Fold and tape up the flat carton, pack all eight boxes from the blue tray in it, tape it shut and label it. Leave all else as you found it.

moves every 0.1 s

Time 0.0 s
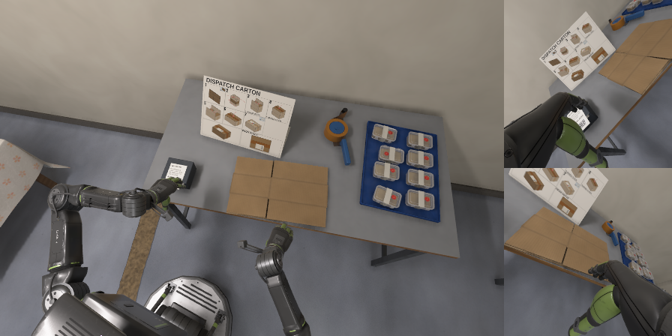C565 R518764295500600500543500590096t515488623i521606624m504606625r487607622l472604602e534744206 L425747331500600501456501410096t515512623i521394624m504394625r487393622l472396602e341722322

R499499499 L499499499
R499497499 L499497499
R499491499e500493500 L499491499e500493500
R499483500e500484500 L499484500e500485500
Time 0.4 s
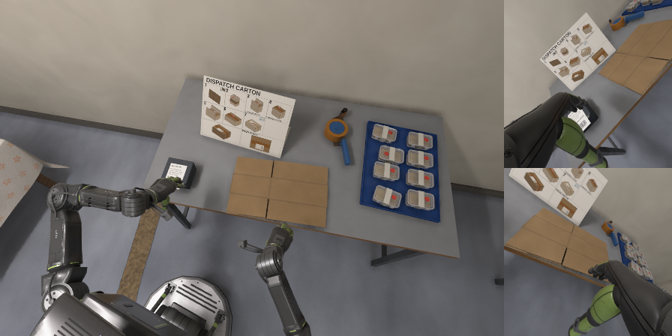C565 R518761294500600500543500591096t515488623i521606624m504606625r487607622l472604602e534743206 L425745331500600501456501410096t515512623i521394624m504394625r487393622l472396602e341721322

R499477500e500478501 L499478500e500479500
R499474499e500478502 L499474500e501477500
R499475499e500480502 L499475499e501478500
R499478500e500481501 L499478499e500480500
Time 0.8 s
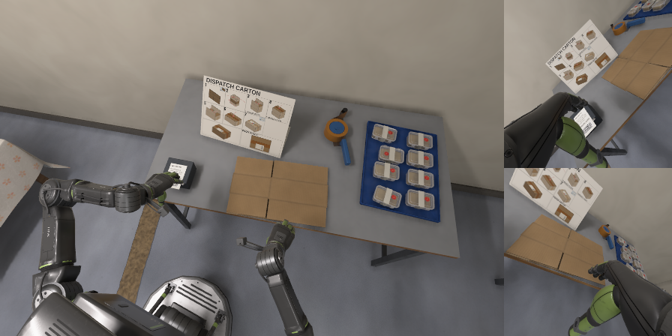C565 R518751294500600500543500590096t515488623i521606624m504606625r487607622l472604602e534733206 L425735331500600501456501410096t515512623i521394624m504394625r487393622l472396602e341711322

R499480500e500481500 L499480499e500482500
R499480499e500481500 L499480499e500482500
R499481499e500483500 L499482499e500483500
R499482499e500483500 L499482499e500483500
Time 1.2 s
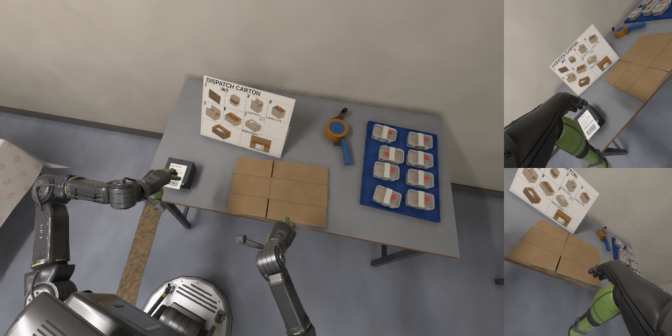C565 R518743295500600500543500591096t515488623i521606624m504606625r487607622l472604602e535725206 L425727331500600501456501410096t515512623i521394624m504394625r487393622l472396602e341703322

R499482499e500483500 L498483499e500483500
R499481499e500483500 L498482499e499483500
R499482499e500483500 L499482500e500483500
R499485500e500484500 L499485500e500485500
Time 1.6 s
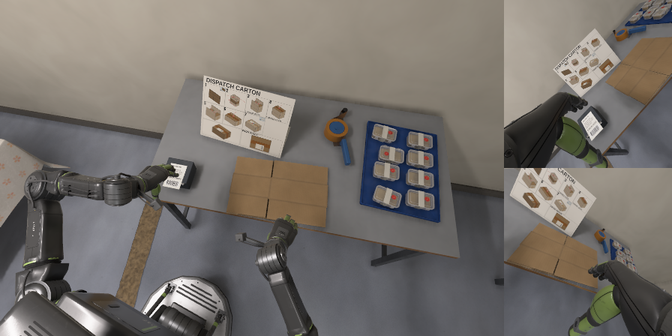C565 R518736294500600500543500591096t515488623i521606624m504606625r487607622l472604602e535717206 L425719331500600501456501410096t515512623i521394624m504394625r487393622l472396602e341696322

R499491500e500488499 L499491499e499488501
hold
hold
hold
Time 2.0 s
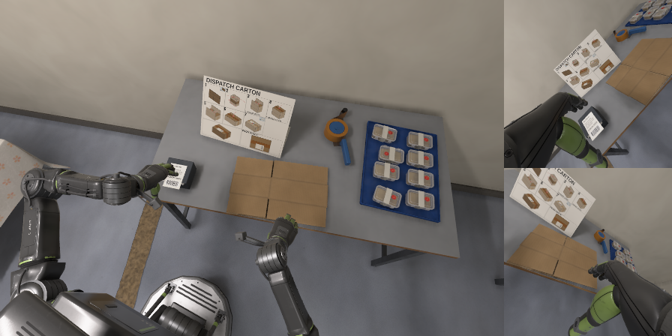C565 R518735295500600500543500591096t515488623i521606624m504606625r487607622l472604602e534714206 L425718331500600500456500410096t515512623i521394624m504394625r487393622l472396602e341693322

hold
L496497501501500499500t500499500i500501500m500501500r500501500l500501500
R499498499 L482496512504500498500t500489501i500512501m500512500r500512500l500509505
L467494524508500496500t500488501i500514501l500508504
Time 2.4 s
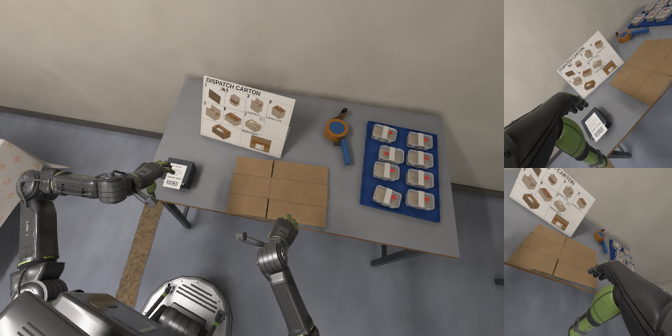C565 R519735295499600500543500591096t515488623i521606624m504606625r487607622l472604602e534714206 L420717335502600505456505410089t515505624i521402625m504401625r488400622l472400605e337693321

L458493529510500495500t500486501i500513500m500512500r500512500
L457493530510500495500t500488500i500510500m500512500r500512500l501511503
L459493530510499495500t500494500i500503500m500502500r500507500l500505502
L463493527510499495500t501480499i500510500m500506500r500506500l500504501
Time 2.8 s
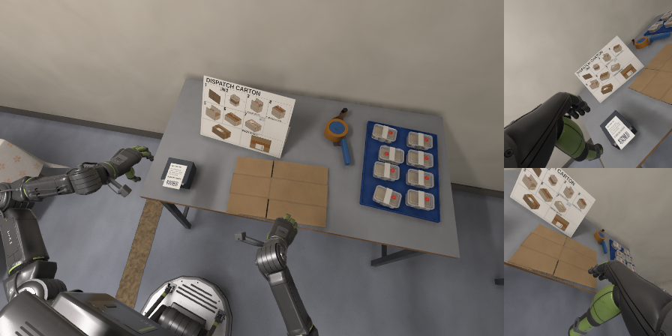C565 R518734295500600500543500591096t515488623i521606624m504606625r487607622l472604602e534714205 L403714349510598520458522412065t515493624i521413625m504411625r488413622l473413610e317698313

L477496516507500497500t500495500i500503500m500502500
L492498505t501481498i500511499m500508499
Lt499507500i500498500m500502500
hold
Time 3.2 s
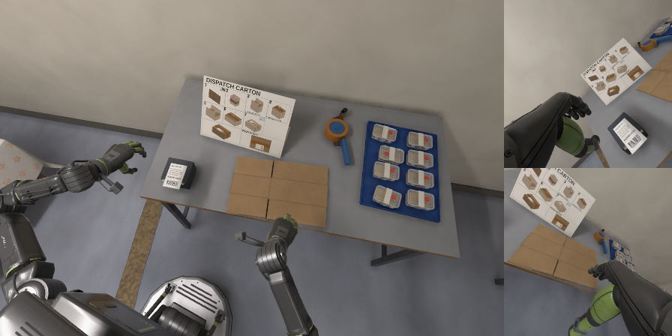C565 R518734295500600500543500590096t515488623i521606624m504606625r487607622l472604602e534714206 L399714352512596524458526413049t515482624i521420625m504417625r488415622l473413609e311699309

hold
Lt500505500i500498500
L499498498
L499498497
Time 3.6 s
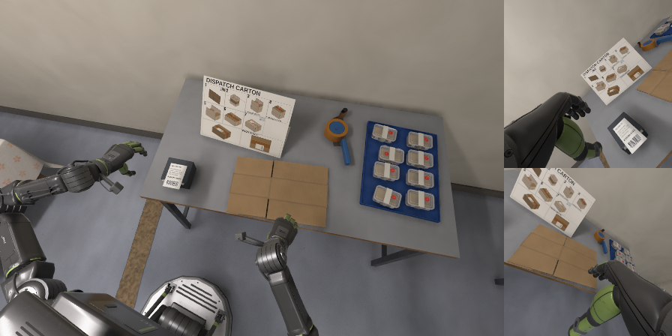C565 R518734295500600500543500591096t515488623i521606624m504606625r487607622l472604602e534714206 L399714352512596524458526413059t515490624i521416625m504416625r488415622l473413609e311699309

L499498498
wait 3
R499499499
R496499500501500502500
R492499501502500505500
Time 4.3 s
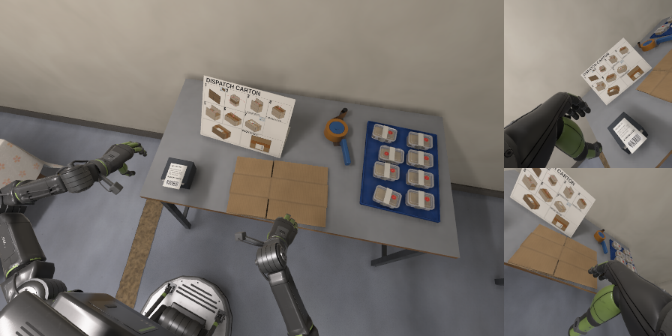C565 R518734295498600500543500590096t515488623i521606624m504606625r487607622l472604602e534714206 L399714352512596524458526413059t515490624i521416625m504416625r488415622l473413609e310699309

R487499503503500508500e500499500
R481498505505500512500e500499499
R475496506506501516500e500499499
R470494506506501521500e500500498
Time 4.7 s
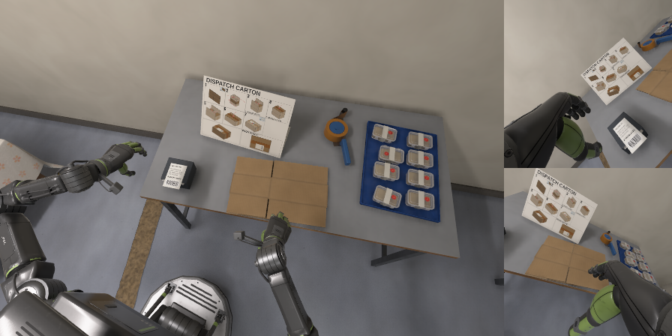C565 R509734297481598507543502590096t515488623i521606624m504606625r487607622l472604602e535714205 L399714352512596524458526413059t515490624i521416625m504416625r488415622l473413609e310699309

R465491506506502525500e500500498
R462487506506503529500e501500495
R459482505505504534500e501500494
R458475504504506538500e500501496
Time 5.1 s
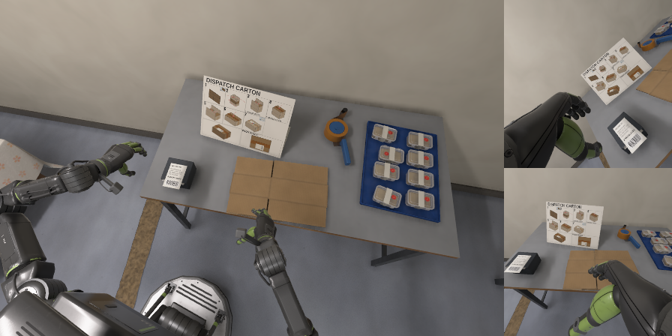C565 R491728301443580516544513589096t515488623i521606624m504606625r487607622l472604602e535714203 L399714352512596524458526413059t515490624i521416625m504416625r488415622l473413609e310699309

R459469503503507542500e500500495
R463462502500508546500e501499493
R469455501497509551500e501499492
R478450502495509554500e500501494
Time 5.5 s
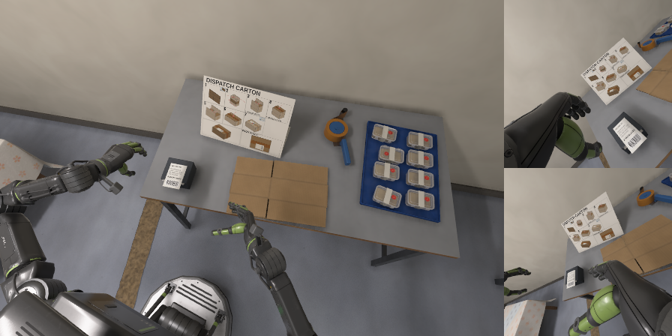C565 R474710303407527526536541584096t515488623i521606624m504606625r487607622l472604602e535714201 L399714352512596524458526413059t515490624i521416625m504416625r488415622l473413609e310699309

R489447503492510557500e500500494
R501446504489510560500e500498494
R514450506486510562500e500501493
R527457508484510563500e500500493
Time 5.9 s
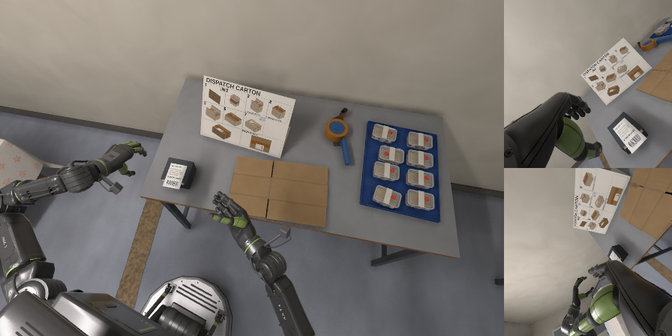C565 R475685306423452542496570572096t515488623i521606624m504606625r487607622l472604602e535713198 L399714352512596524458526413059t515490624i521416625m504416625r488415622l473413609e310699309

R538466510483510565500
R546476511482510566500
R551485512482509567500
R552494511483508568500
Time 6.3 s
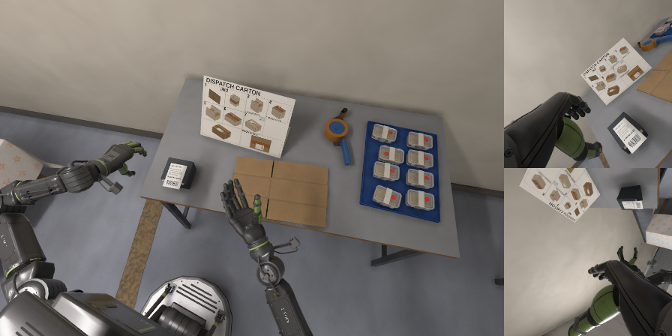C565 R497673312499425566439553559096t515488623i521606624m504606625r487607622l472604602e535713195 L399714352512596524458526413059t515490624i521416625m504416625r488415622l473413609e311699309

R548502509485508568500
R541509507486507567500e500495507
R533515505488507565500e501492507
R525520502489508562500e501493508
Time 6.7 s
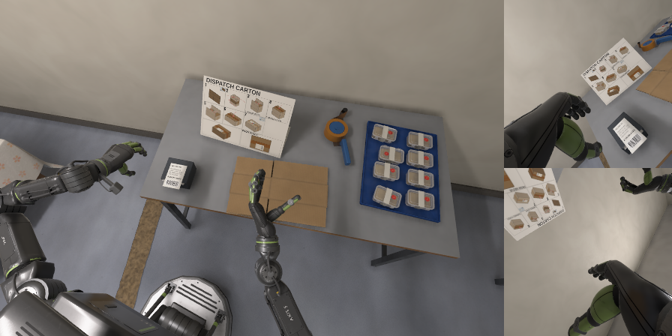C565 R518679316562475574422490562096t515488623i521606624m504606625r487607622l472604602e535711197 L399713352512596524458526413059t515490624i521416625m504416625r488415622l473413609e311699309

R517525499490508558500e500494509
R510527495491510555500e500494509
R503528492490511551500e500494509
R498528490490512547500e500494509
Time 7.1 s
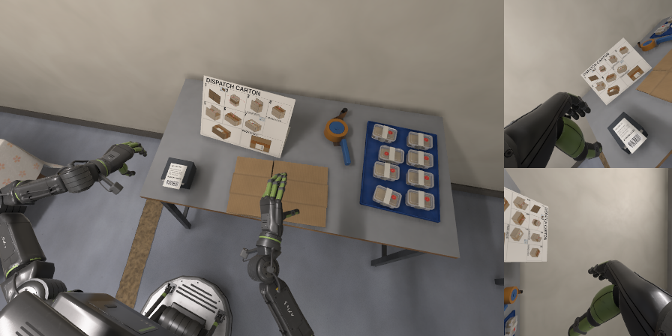C565 R523694314565542563460448575096t515488623i521606624m504606625r487607622l472604602e535709200 L399714352512596524458526413059t515490624i521416625m504416625r488415622l473413609e310699309

R494526487490513542500e500495508
R491524486490513537500e500493507
R490521485490513532500e500494507
R489517484491512527500e500495505
